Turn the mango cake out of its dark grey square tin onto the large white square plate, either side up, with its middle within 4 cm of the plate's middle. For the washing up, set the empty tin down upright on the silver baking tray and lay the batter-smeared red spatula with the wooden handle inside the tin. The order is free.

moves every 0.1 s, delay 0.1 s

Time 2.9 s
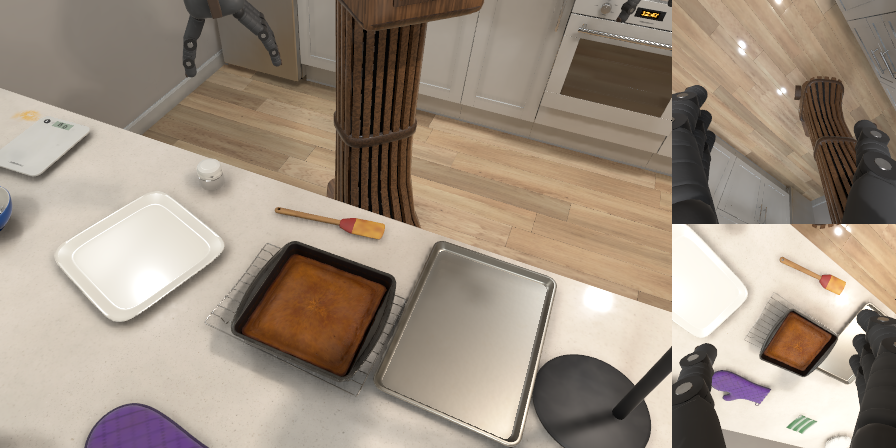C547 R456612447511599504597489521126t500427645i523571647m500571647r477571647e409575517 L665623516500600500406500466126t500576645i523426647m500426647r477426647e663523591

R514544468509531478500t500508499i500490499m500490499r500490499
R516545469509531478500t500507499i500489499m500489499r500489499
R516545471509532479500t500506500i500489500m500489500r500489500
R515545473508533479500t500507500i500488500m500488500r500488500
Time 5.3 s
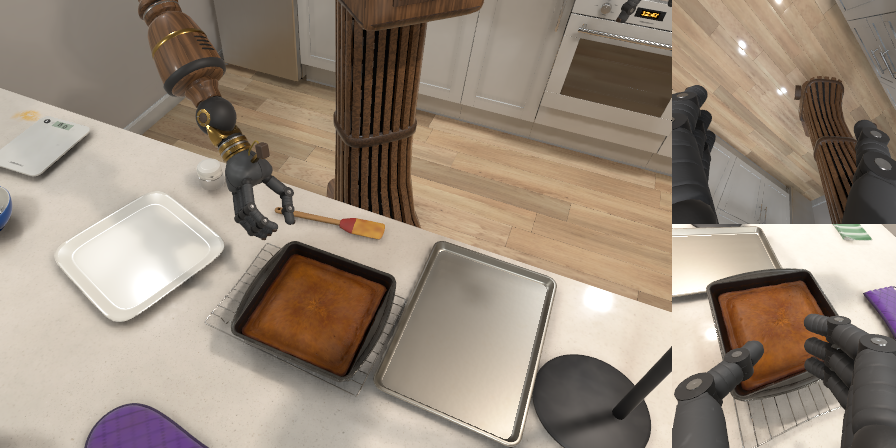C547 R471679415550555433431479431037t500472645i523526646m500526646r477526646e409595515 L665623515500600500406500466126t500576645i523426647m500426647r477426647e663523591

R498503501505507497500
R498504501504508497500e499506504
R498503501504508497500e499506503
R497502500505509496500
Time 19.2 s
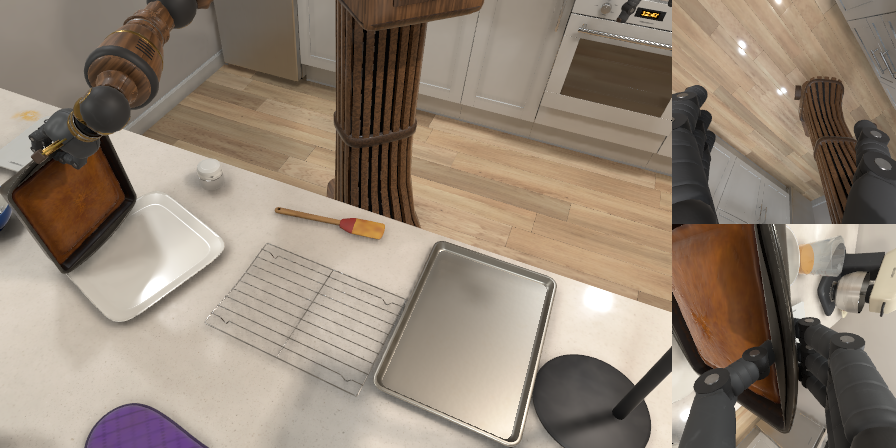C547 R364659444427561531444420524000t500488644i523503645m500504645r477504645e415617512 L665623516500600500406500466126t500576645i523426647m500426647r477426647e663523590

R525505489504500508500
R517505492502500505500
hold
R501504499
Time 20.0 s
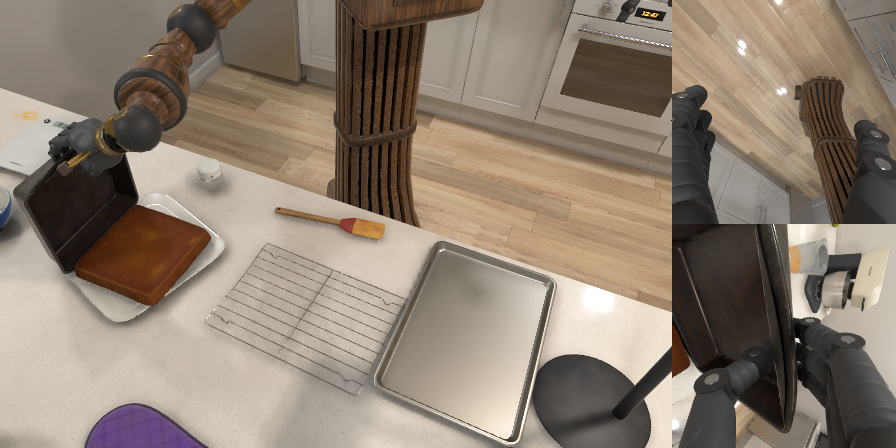C547 R372659441421551533453414520000t500488644i523503645m500504645r477504645e423629507 L665623516500600500406500466126t500576645i523426647m500426647r477426647e663523590

R494489502499500496500
R487473504497500492500
R482462500495498489500
R483462495495496487500
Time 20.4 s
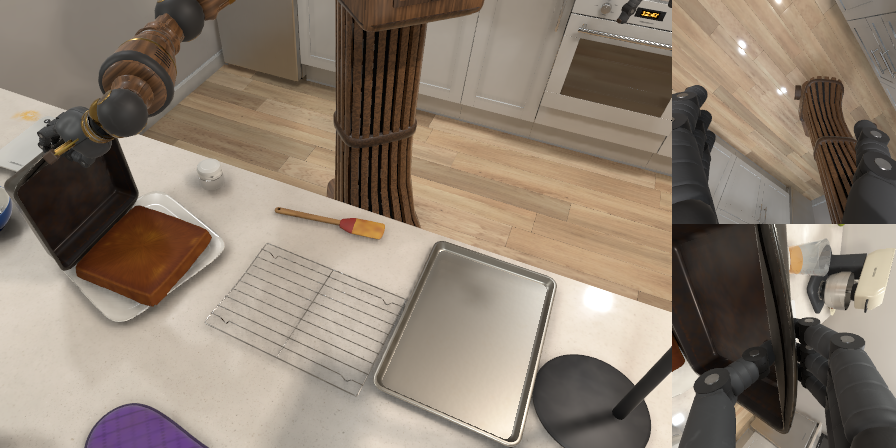C547 R368652441424557532447418522000t500488644i523503645m500503645r477504645e419623509 L665623515500600500406500466126t500576645i523426647m500426647r477426647e663523590

R489473485495494486500
R496486474494493485500
R502497468494493484500
R508502468495493484500
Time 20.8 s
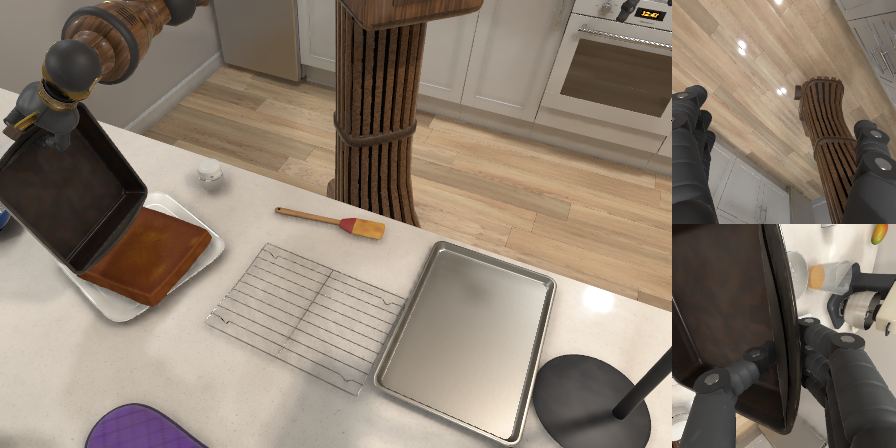C547 R364643433437575520428434523000t500489644i523503645m500503645r477504645e417613506 L665623516500600500406500466126t500576645i523426647m500426647r477426647e663523591

R517507472496493484500
R525509476495495483500
R533512478495497483500i500487493
R539515478496498483500
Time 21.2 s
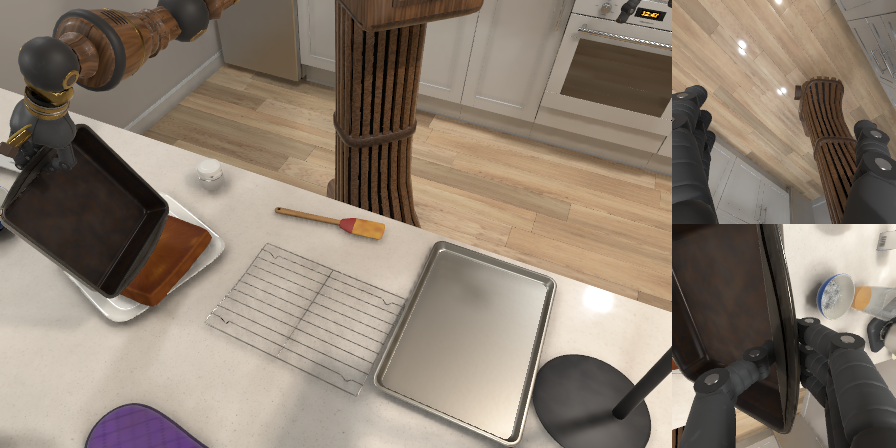C547 R373648420457590510412456520000t500489644i523503645m500503645r477504645e425615495 L665623515500600500406500466126t500576645i523426647m500426647r477426647e663523590

R543518478496498484500
R544519478497499485500
R544520481497500486500
R545520483497501487500
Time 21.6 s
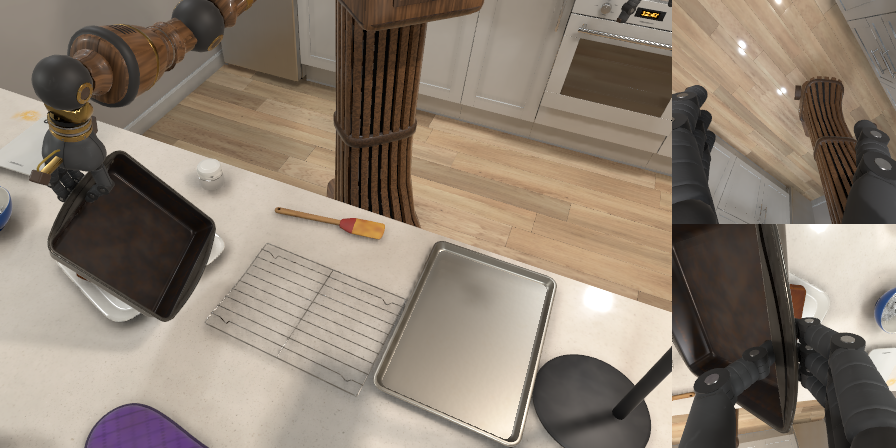C547 R392657410479598505404478519000t500488644i523503645m500503645r477504645e433617487 L665623515500600500406500466126t500576645i523426647m500426647r477426647e663523591

R546518486497502488500
R548516488497502488500
R549515490497501489500
R550513491497502489500
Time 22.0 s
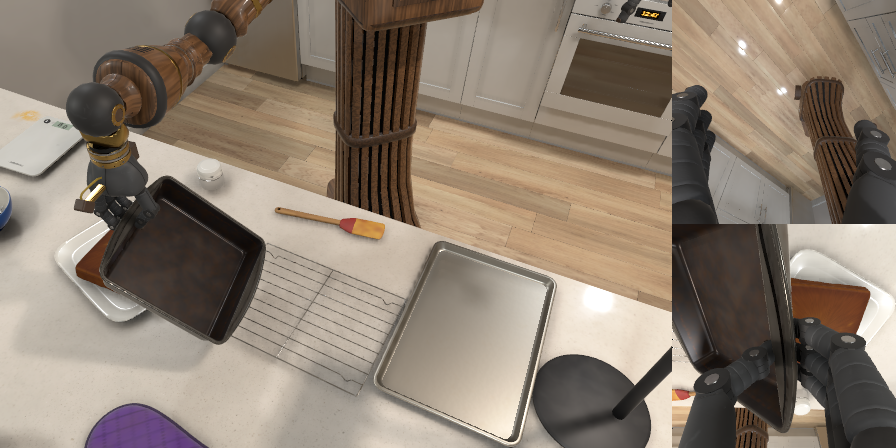C547 R410665404493600501403493522000t500488644i523503645m500503645r477504645e439622485 L665623515500600500406500466126t500576645i523426647m500426647r477426647e663523590

R550512493498502490500
R550511494498502490500
R551510495497502490500
R551509496497502490500
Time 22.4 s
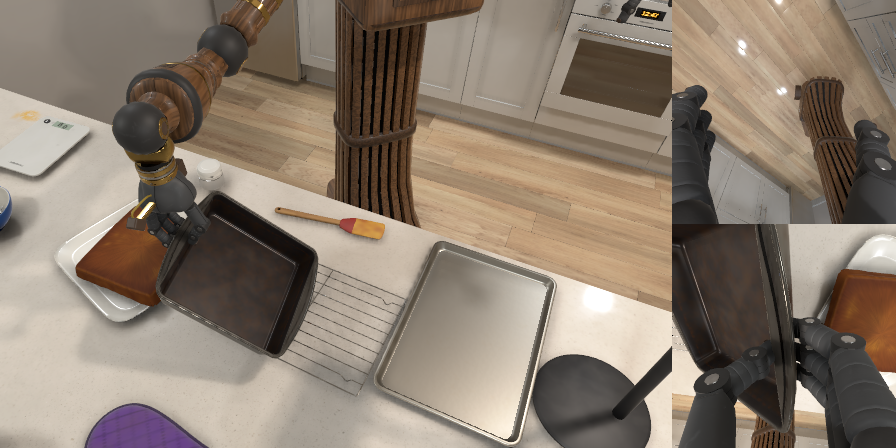C547 R433672401507600498403507525000t500488644i523503645m500503645r477504645e443629485 L665623515500600500406500466126t500576645i523426647m500426647r477426647e663523590

R551509497497502490500
R552510498497502490500
R552510499497502490500
R551510500498503490500
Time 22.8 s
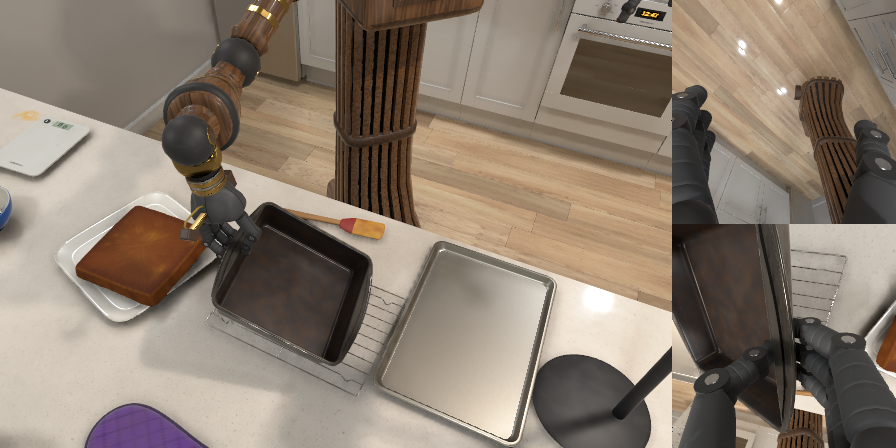C547 R459678399521598493406522528000t500488644i523503645m500503645r477504645e449637486 L665623515500600500406500466126t500576645i523426647m500426647r477426647e663523590

R551509500497503490500
R552510501497502490500
R552510502497502491500
R551511503496503491500
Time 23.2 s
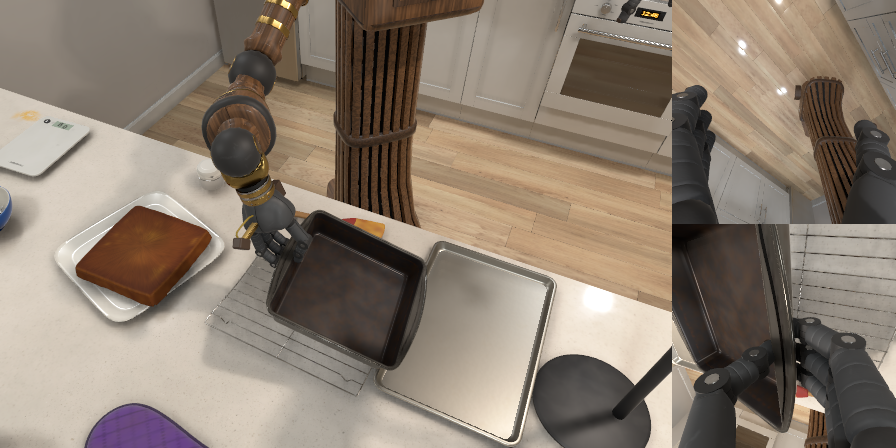C547 R482683398532594489411534531000t500488644i523503645m500504645r477504645e456645488 L665623515500600500406500466126t500576645i523426647m500426647r477426647e663523590

R551511504496503490500
R551512505497502490500
R550513506497502491500
R550515506496503492500
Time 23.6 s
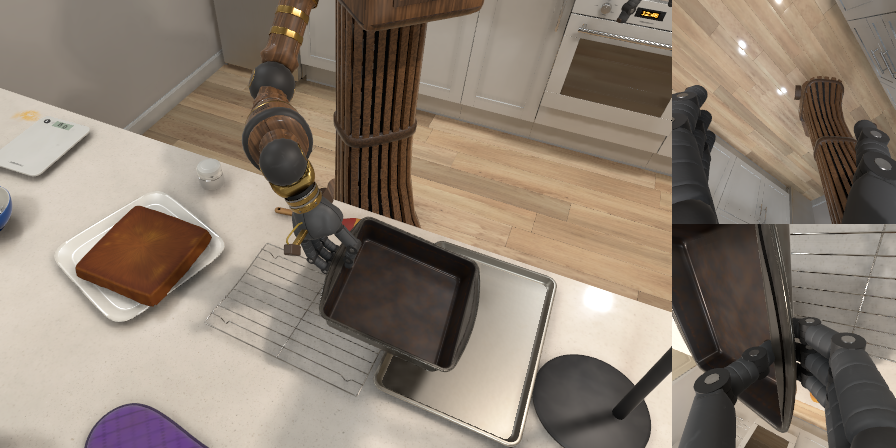C547 R505689400543589484417546532000t500488644i523504645m500504645r477504645e465653492 L665623515500600500406500466126t500576645i523426647m500426647r477426647e663523590

R550516506496503492500
R549518507497503492500
R546519508497503493500
R543520508497502494500
